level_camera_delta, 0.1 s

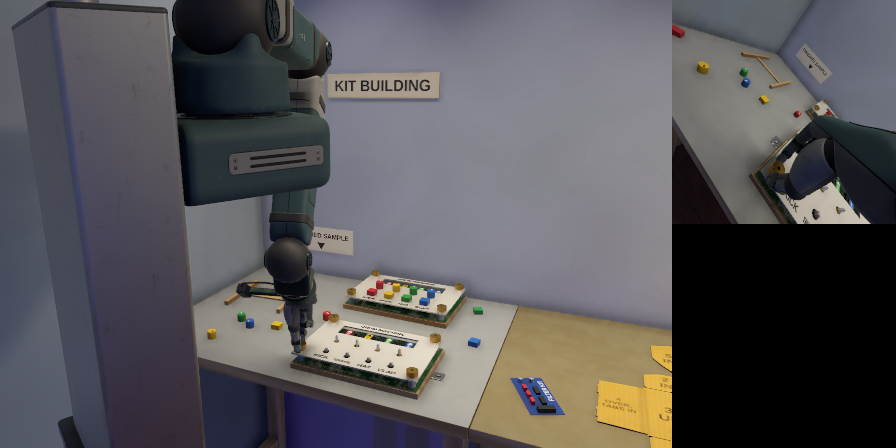R -76 497 970, 0 100 0, 19 0 98, 9, tips 16 29 124, 16 61 126, 7 45 62. Base. Camera 550, 0 26 97, 100 1 0

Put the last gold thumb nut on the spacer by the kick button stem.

R500500500500500500505t500496500i500504500m500500500 B500500500
